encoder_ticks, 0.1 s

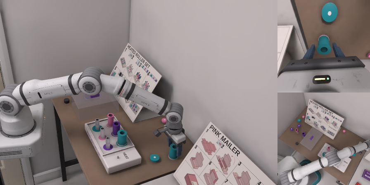R joints 19 63 50 6 61 -40, 777 -232 52, 13 4 -99, -31 95 0, 61. Torso joints 524. Base. Camera 349 -1252 1085, 19 81 -56, 98 -19 5
2269,2763,2618,2113,2740,1594,61,524,0,0,2048

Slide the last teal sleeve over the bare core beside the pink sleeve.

2269,2764,2617,2112,2740,1594,21,524,0,0,2048
